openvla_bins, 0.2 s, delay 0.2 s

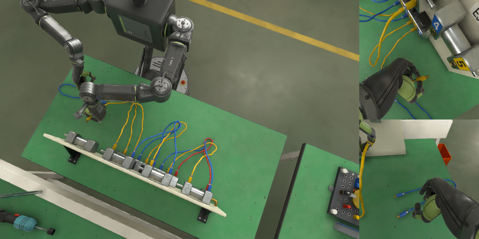R -478 -186 1248, 47 41 78, -74 66 10, 15, tips 17 26 107, 17 68 107, 7 43 74, -10 40 66, -22 39 59. L -439 -12 1132, -68 17 71, -67 -54 -51, 1, tips 18 -34 106, 19 -57 108, 7 -45 63, -10 -42 56, -22 -41 51. Base. Camera 2110, 0 -24 -97

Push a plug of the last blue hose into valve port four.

142 128 139 115 113 88 39 128 128 128 128 128 128 128 128 128 128 128 128 128 128 128 125 132 123 131 123 124 1 128 128 128 128 128 128 128 128 128 128 128 128 128 128 128 128 128 128
